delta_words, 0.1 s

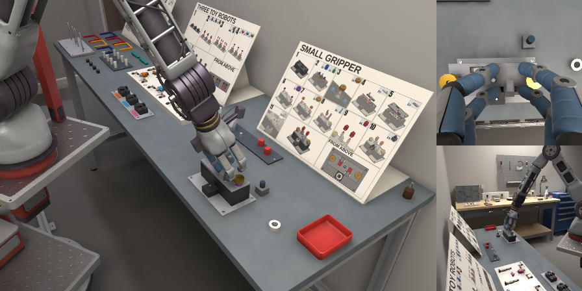R 26 535 689, 32 93 17, 55 -4 -84, 24, tips 18 -20 147, 18 20 147, -18 21 147, -18 -20 147. Camera 619, 0 56 83, 100 0 0

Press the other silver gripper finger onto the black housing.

R up 4 open 1t500500500i500500501m500500500r500501500
